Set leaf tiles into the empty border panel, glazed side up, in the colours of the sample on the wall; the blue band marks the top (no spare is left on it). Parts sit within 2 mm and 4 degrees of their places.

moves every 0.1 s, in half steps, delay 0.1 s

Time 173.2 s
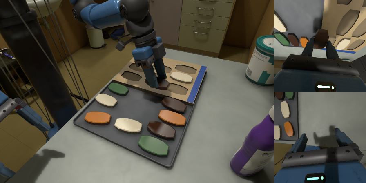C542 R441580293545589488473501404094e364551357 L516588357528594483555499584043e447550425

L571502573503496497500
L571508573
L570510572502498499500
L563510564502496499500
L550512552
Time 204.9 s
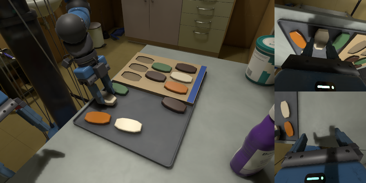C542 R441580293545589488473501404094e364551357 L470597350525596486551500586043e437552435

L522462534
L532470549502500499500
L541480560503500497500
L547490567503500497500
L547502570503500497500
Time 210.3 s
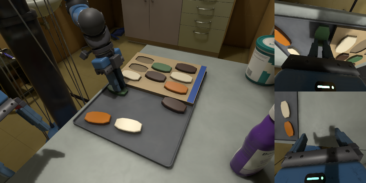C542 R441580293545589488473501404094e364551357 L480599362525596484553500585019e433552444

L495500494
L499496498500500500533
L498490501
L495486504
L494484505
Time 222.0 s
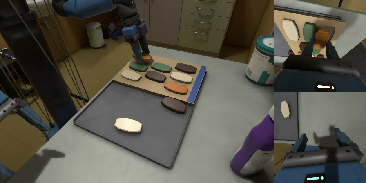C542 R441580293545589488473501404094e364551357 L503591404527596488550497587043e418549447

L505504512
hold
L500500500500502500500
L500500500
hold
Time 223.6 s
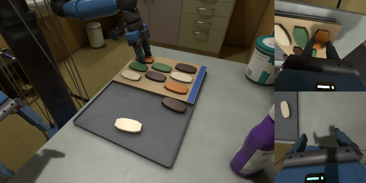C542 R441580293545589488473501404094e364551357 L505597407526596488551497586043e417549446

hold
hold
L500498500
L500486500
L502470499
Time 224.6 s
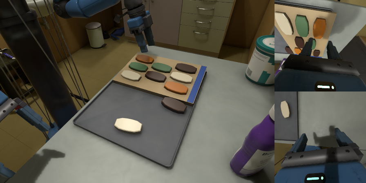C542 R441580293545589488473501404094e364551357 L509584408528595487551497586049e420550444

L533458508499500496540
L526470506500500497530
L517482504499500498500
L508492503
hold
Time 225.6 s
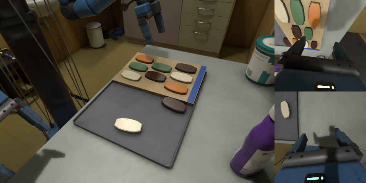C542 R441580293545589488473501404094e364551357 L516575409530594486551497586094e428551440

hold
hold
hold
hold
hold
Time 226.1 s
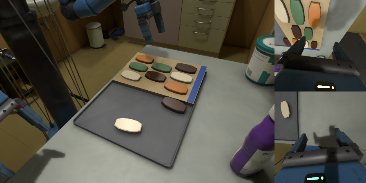C542 R441580293545589488473501404094e364551357 L516575409530594486551497586094e428551440

done
